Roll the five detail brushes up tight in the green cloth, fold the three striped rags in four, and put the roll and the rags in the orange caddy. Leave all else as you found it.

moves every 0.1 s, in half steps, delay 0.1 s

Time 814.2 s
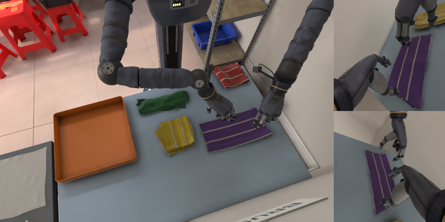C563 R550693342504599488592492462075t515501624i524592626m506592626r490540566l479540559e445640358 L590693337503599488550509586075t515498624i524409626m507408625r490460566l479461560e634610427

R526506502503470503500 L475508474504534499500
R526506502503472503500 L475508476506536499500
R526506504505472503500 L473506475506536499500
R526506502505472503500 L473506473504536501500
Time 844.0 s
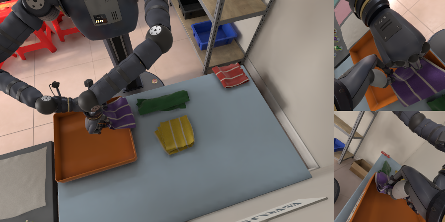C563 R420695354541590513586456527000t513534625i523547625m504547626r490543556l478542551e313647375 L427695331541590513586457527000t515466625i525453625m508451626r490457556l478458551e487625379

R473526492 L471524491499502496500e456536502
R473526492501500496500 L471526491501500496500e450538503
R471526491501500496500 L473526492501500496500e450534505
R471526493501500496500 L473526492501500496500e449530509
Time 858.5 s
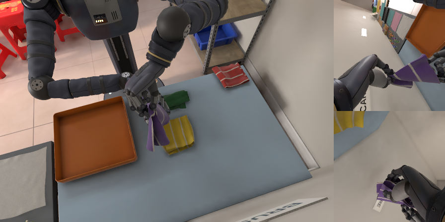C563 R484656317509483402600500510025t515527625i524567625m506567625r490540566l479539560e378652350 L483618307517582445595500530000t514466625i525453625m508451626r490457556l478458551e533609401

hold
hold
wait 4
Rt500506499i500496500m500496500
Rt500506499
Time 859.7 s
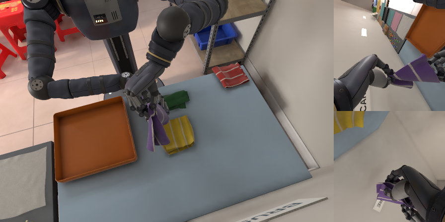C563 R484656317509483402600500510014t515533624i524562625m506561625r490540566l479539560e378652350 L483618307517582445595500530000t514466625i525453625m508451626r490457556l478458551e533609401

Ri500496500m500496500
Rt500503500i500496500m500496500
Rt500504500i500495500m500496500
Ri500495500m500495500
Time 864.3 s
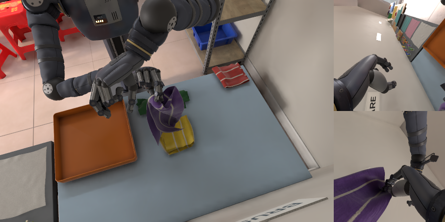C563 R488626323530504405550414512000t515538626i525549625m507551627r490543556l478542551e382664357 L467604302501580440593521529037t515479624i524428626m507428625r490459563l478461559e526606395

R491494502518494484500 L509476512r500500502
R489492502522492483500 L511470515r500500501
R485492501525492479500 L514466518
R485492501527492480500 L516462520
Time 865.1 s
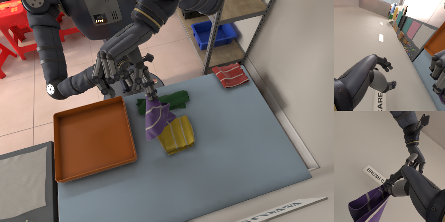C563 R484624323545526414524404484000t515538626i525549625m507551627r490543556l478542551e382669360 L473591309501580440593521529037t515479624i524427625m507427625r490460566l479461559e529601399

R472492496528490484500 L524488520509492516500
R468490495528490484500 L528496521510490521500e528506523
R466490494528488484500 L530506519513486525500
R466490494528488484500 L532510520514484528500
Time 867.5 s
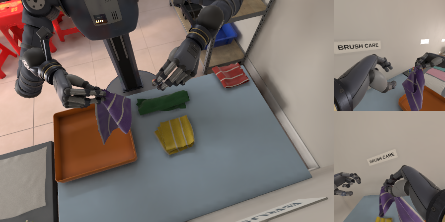C563 R449617320592538496509467406000t515539626i525549625m507551627r490543556l478542551e350667361 L490615330429562467495543590037t515479624i524427625m507427625r490460566l479461559e557625435

R480498497519492490500 L488538509516484530500
R482498498518492492500 L486538509516486530500
R482498496518492492500 L486538509516486530500
R482498496519492490500 L486540509516484530500
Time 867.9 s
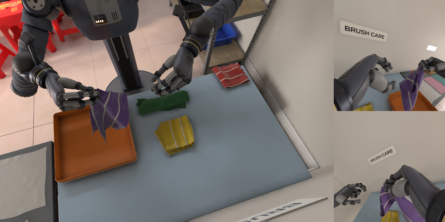C563 R445616320595532506513479403000t515539626i525549625m507551627r490543556l478542551e346666362 L487623332420549464476529593037t515479624i524427625m507427625r490460566l479461559e558628439

R482498498519492490500 L486540509516484530500
R482498498518492492500 L488536509514486528500
R484498498516494491500 L488530507513486525500
R488498497514494493500 L490524506510488521500
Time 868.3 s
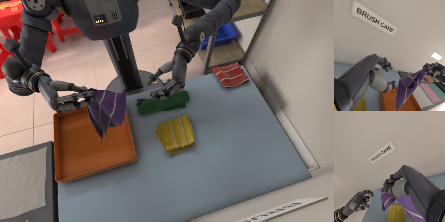C563 R441616319596523516518492402000t515539626i525549625m507551627r490543556l478542551e343666364 L483631334415535460461512591037t515479624i524427625m507427625r490460566l479461559e558635441

R492498498509496496500 L493520504509492516500
R494500499507496497500 L495514503506494512500
L498508501
hold
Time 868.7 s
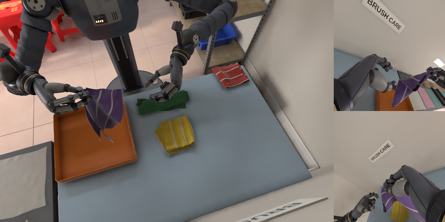C563 R439615319596518521521499402000t515539626i525549625m507551627r490543556l478542551e342667364 L482635335414527456454501589037t515479624i524427625m507427625r490460566l479461559e557641442

hold
hold
hold
hold
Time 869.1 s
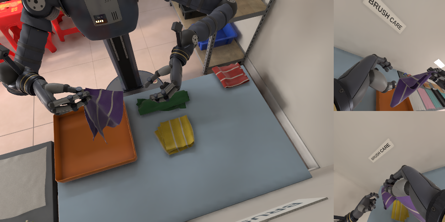C563 R439615319596518521522500402000t515539626i525549625m507551627r490543556l478542551e342667364 L482635335415526455454501589037t515479624i524427625m507427625r490460566l479461559e557642442

hold
hold
hold
hold
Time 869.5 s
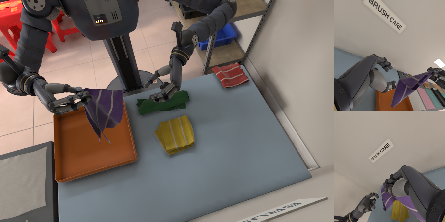C563 R439615319596518521522500402000t515539626i525549625m507551627r490543556l478542551e342667364 L482635335415526455454501589037t515479624i524427625m507427625r490460566l479461559e557642442

hold
hold
hold
hold
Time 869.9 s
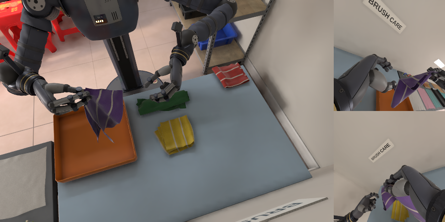C563 R439615319596518521522500402000t515539626i525549625m507551627r490543556l478542551e342667364 L482635335415526455454501589037t515479624i524427625m507427625r490460566l479461559e557642442

hold
hold
hold
hold
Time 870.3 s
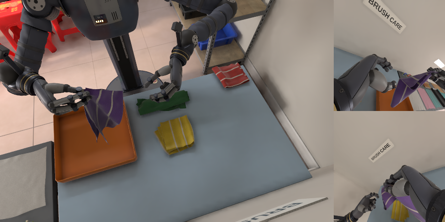C563 R439615319596518521522500402000t515539626i525549625m507551627r490543556l478542551e342667364 L482635335415526455454501589037t515479624i524427625m507427625r490460566l479461559e557642442

hold
hold
hold
hold
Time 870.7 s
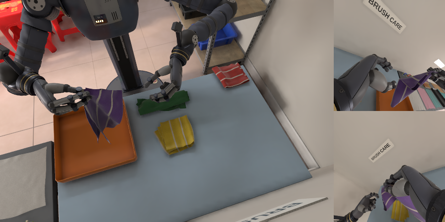C563 R439615319596518521522500402000t515539626i525549625m507551627r490543556l478542551e342667364 L482635335415526455454501589037t515479624i524427625m507427625r490460566l479461559e557642442

hold
hold
hold
hold
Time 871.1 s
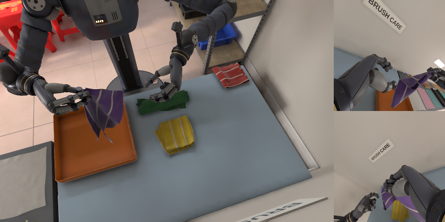C563 R439615319596518521522500402000t515539626i525549625m507551627r490543556l478542551e342667364 L482635335415526455454501589037t515479624i524427625m507427625r490460566l479461559e557642442

hold
hold
hold
hold
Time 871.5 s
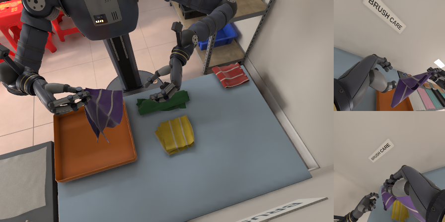C563 R439615319596518521522500402000t515539626i525549625m507551627r490543556l478542551e342667364 L482635335415526455454501589037t515479624i524427625m507427625r490460566l479461559e557642442

hold
hold
hold
hold
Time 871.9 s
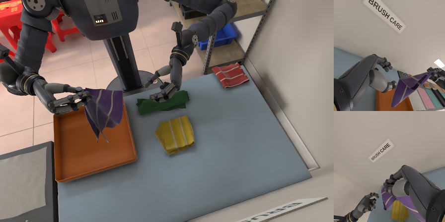C563 R439615319596518521522500402000t515539626i525549625m507551627r490543556l478542551e342667364 L482635335415526455454501589037t515479624i524427625m507427625r490460566l479461559e557642442

hold
hold
hold
hold
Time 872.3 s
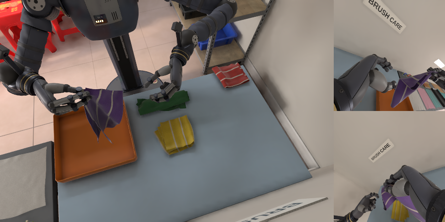C563 R439615319596518521522500402000t515539626i525549625m507551627r490543556l478542551e342667364 L482635335415526455454501589037t515479624i524427625m507427625r490460566l479461559e557642442

hold
R500500500500502500500 L498498500t500502500i500498500m500498500
R500500500500504500500
R500500500500504500500 L497496497497498497500i500499500
R500498498500506500500 L495496497495496495500e497502493
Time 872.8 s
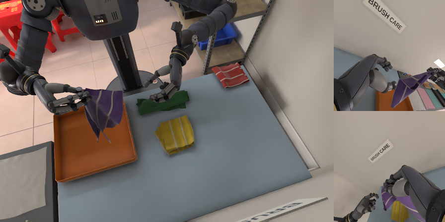C563 R439615319596518519520500402000t515539626i525549625m507551627r490543556l478542551e342667364 L481635335415527455454501589040t515480624i524426625m507426625r490460566l479461559e556642442

R503500497500508500500 L491496496496496493500
R503500495500512500500 L489494493494494490500
R504500493500514500500 L488494491494494488500
R502500492500514500500 L488492489493492488500
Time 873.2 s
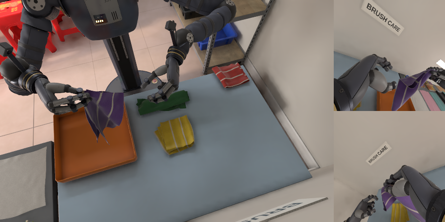C563 R440615317598518512513499401000t515539626i525549625m507551627r490543556l478542551e343667364 L480634333418530451451508587040t515481624i524426625m507425625r490460566l479461559e555643439

R502500492500516500500 L488490489491490486500
R504500493500518500500 L486490491491490486500
R504498493500520498500 L484490490489492485500
R504498491500520500500 L484490488489492485500
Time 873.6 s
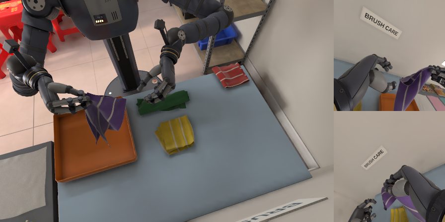C563 R441615315598518500500499400000t515539626i525549625m507551627r490543556l478542551e346668364 L477632331425535443446519582040t515481624i524426625m507425625r490460566l479461559e553646434

R504500491500518500500 L484490488489490485500
R504500491500518500500 L484490488491490486500
R504502493500518500500 L486494489491492486500
R506500493500516500500 L486494489491492486500
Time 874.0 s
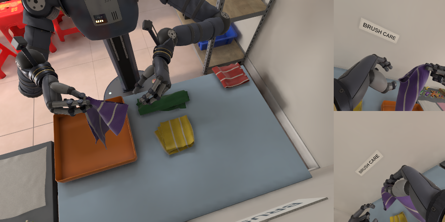C563 R441615313597518486486499401000t515539626i525549625m507551627r490543556l478542551e350670364 L474630328433538436444531577040t515481624i524426625m507425625r490460566l479461559e549648428

R505498495500514500500 L488494491493494488500
R503498495500512500500 L489492493494494490500
R501500496500510500500 L493494494496496493500
R501500496500508500500 L495496497497496495500
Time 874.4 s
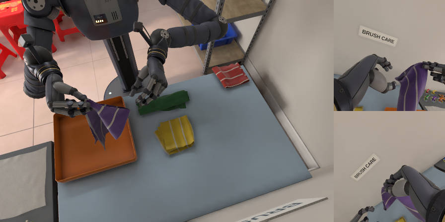C563 R442615311596518476476499403000t515539626i525549625m507551627r490543556l478542551e355671363 L472629326440540431443540572040t515481624i524426625m507425625r490460566l479461559e546650423

L497498497497498497500
R502500499500502500500 L496500499499498498500
hold
hold
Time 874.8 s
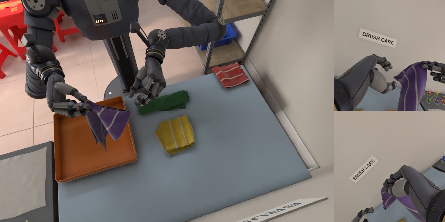C563 R442615310595518473473499404000t515539626i525549625m507551627r490543556l478542551e357671363 L471629325442540429443542571040t515481624i524426625m507425625r490460566l479461559e545650422

hold
hold
hold
hold
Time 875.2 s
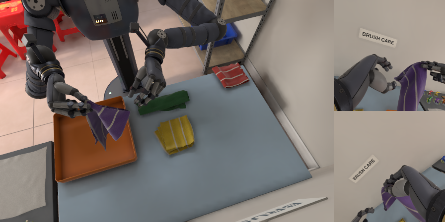C563 R442615310595518473473499404000t515539626i525549625m507551627r490543556l478542551e357672363 L471629325442540429443542571040t515481624i524426625m507425625r490460566l479461559e545650421

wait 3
L499500498
L496502493
L491506488498500500500e494500490
L487510485
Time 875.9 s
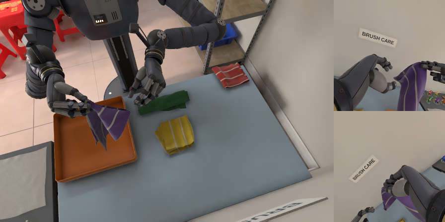C563 R442615310595518473473499404000t515539626i525549625m507551627r490543556l478542551e357672363 L471629324442540429443542571040t515481624i524426625m507425625r490460566l479461559e544651421

L486512482
L485514478
L483514478
L483514478
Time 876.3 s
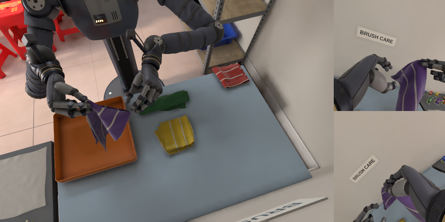C563 R442615310595518473473499404000t515539626i525549625m507551627r490543556l478542551e357671363 L468631320442540429443543570040t515481624i524426625m507425625r490460566l479461559e542652418

L483512478
L485512478
L486512482
L489510485
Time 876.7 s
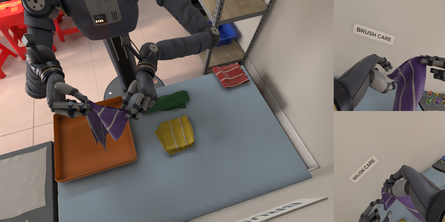C563 R442615310595518473473499404000t515539626i525549625m507551627r490543556l478542551e357671363 L464634315442540429443543570040t515481624i524426625m507425625r490460566l479461559e537654414

L494506490
L497504495
hold
hold
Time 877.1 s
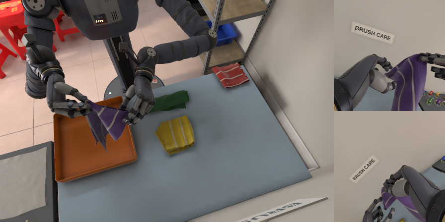C563 R442615310595518473473499404000t515539626i525549625m507551627r490543556l478542551e357671363 L463636313442540429443543570040t515481624i524426625m507425625r490460566l479461559e535656412

hold
Lt500495500i500505500m500504500
hold
Lt500495500m500504500
Lt500496500i500504500m500504500
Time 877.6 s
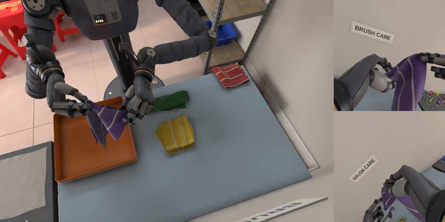C563 R442615310595518473473499404000t515539626i525549625m507551627r490543556l478542551e357671363 L462636313442540429443543570032t515477624i524430625m507429625r490460566l479461559e535656412

Lt500496500i500504500m500504500
Lt500496500i500504500m500504500
Lt500496500i500505500m500504500
Lt500496500i500504500m500504500
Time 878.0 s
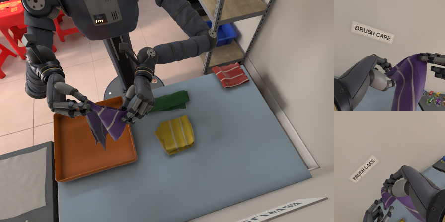C563 R442615310595518473473499404000t515539626i525549625m507551627r490543556l478542551e357671363 L462636313442540429443543570023t515472624i524434625m507433625r490460566l479461559e535656412

Lt500496500i500505500m500504500
Lt500496500i500505500m500504500
Lt500496500i500505500m500504500
Lt500496500i500505500m500504500
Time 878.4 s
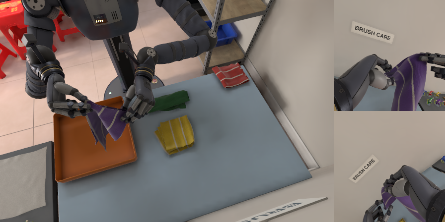C563 R442615310595518473473499404000t515539626i525549625m507551627r490543556l478542551e357671363 L462636313442540429443543570013t515468624i524440625m507438625r490460566l479461559e535656412

Lt500496500i500505500m500504500
Lt500496500i500505500m500504500
Lt499496500i500505500m500505500
Lt499496500i500506500m500505500
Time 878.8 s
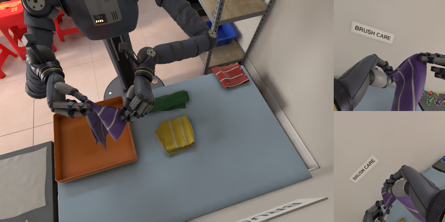C563 R442615310595518473473499404000t515539626i525549625m507551627r490543556l478542551e357671363 L462636313442540429443543570004t516463624i524446626m507443625r490460566l479461559e535656412

Lt499495500i500506499m500505500
Lt500494500i499506499m500505500
Lt500492499m500506500
Lt500496499m499507500
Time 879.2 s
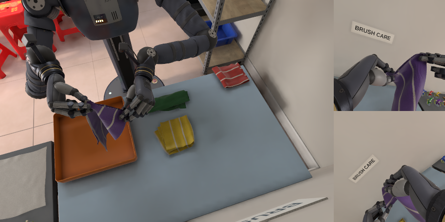C563 R442615310595518474473499404000t515539626i525549625m507551627r490543556l478542551e357671363 L462636313442540429443543570000t515463626i525450626m507447626r490460566l479461559e535656412

Lt500491497i499504498m499504498
Lt501484495i498507497m499506496r500500498l500500499
Lt502478493i497508497m499507495r500500497l501500497
Lt502477492i497508497m499509495
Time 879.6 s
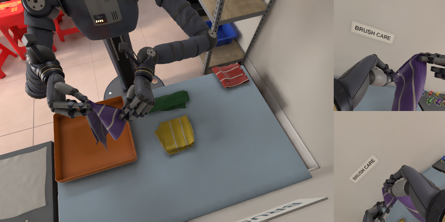C563 R442615310595518474473499404000t515539626i525549625m507551627r490543556l478542551e357671363 L462636313442540429443543570000t515464626i525452625m507449626r490460565l479461559e535656412

Lr500500497
Lr500500497l501500498
Ll500500498
Lr500500497l500500498
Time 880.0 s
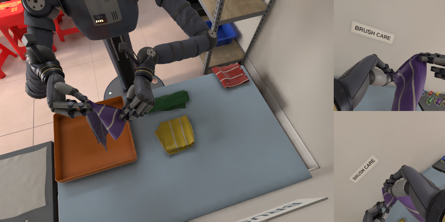C563 R442615310595518474473499404000t515539626i525549625m507551627r490543556l478542551e357671363 L462636313442540429443543570000t515463626i525451625m506449626r490460562l479461556e535656412

Ll500500498
Lr500499497l500499498
Ll500499498
Lr500499498l500499498
hold
Lr499499499l500499499
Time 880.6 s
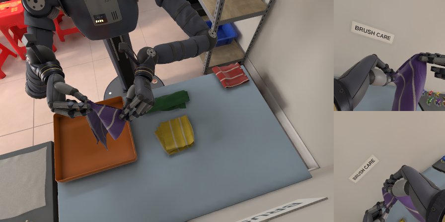C563 R442615310595518474473499404000t515539626i525549625m507551627r490543556l478542551e357671363 L462636313442540429443543570000t515463626i525451625m506449626r490459558l479459552e535656412

Lr499499499l500499499
hold
Lr500499499
hold
Lr500499499
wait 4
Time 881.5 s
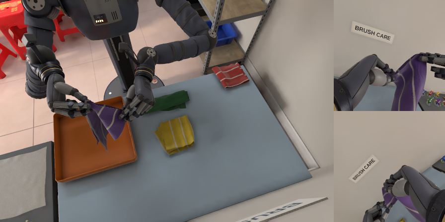C563 R442615310595518474473499404000t515539626i525549625m507551627r490543556l478542551e357671363 L462636313442540429443543570000t515463626i525451625m506449626r490457556l478458551e535656412

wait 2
R498500500 L499498498500500498500
R497502497498500501500 L499498498501500496500
R496504493495498503500 L497496495501500494500
R494504490495496505500 L496496493502498490500
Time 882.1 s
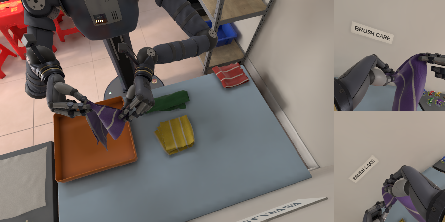C563 R442615310595518473473499404000t515539626i525549625m507551627r490543556l478542551e356672363 L462636312443541429444543570000t515463626i525451625m506449626r490457556l478458551e535655411

R493506488492494506500 L494494490505496489500
R491508484490494508500 L493492488506496485500e495470476
R488510481489494512500 L489490485506496481500e492464472
R488510479487492511500 L490490483506496481500e488464471
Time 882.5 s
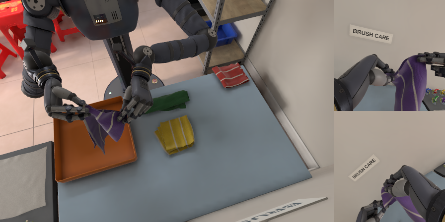C563 R441617307595521476477492403000t515539626i525549625m507551627r490543556l478542551e352671364 L461635310448548429446546570000t515463626i525452625m506449626r490457556l478458551e534651408

R487508476487492511500 L490490483507496479500
R487510476487492513500 L488488483507494477500
R487508478485490513500 L488490483509494478500
R485508478485490513500 L488490483509494478500
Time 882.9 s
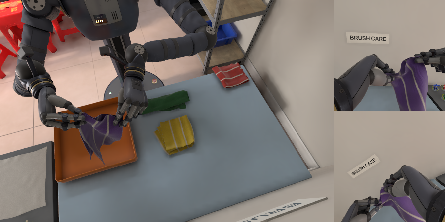C563 R438619302594528479484480403000t515539626i525549625m507551627r490543556l478542551e345668364 L459633307459559430451551571000t515463626i525452625m506449626r490457556l478458551e531643401

R485506476485492513500e466474498 L488490481507496477500
R487506476487492511500 L488490481507496479500
R487508478487492511500 L488490483507494479500
R485506478485492513500 L488490483507494479500
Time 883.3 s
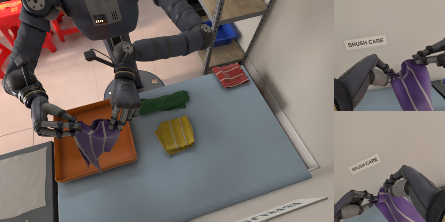C563 R435621297592535482493469405000t515539626i525549625m507551627r490543556l478542551e338663364 L457632303472569433457554573000t515463626i525452625m506449626r490457556l478458551e526636395

R485506478485490513500 L488490483507494477500e469460474
R485506478487490513500 L488490481509494478500
R485506476487492513500 L488490481509496479500
R485506476485492513500 L488492483507496479500
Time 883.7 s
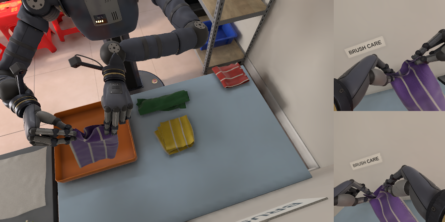C563 R432623293590542484503459409000t515539626i525549625m507551627r490543556l478542551e333657363 L455630299488576436463556574000t515463626i525452625m506449626r490457556l478458551e519628390

R485508478485492511500 L488492483507494477500
R485508478487492511500 L488490481507494477500
R485508478487492511500 L488492483507496479500
R486504480487492511500 L490492483506496481500
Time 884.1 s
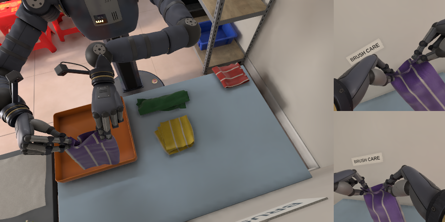C563 R428625287586548485513450414000t514539626i525549625m507551627r490543556l478542551e330652362 L453628295503580441470557576000t515463626i525452625m506449626r490457556l478458551e511622385

R490506483490494510500 L493494486506496485500
R491504486490494508500 L494496490505496487500
R492504490492496506500 L496496493504496491500
R494502492495498505500 L497496493502498492500
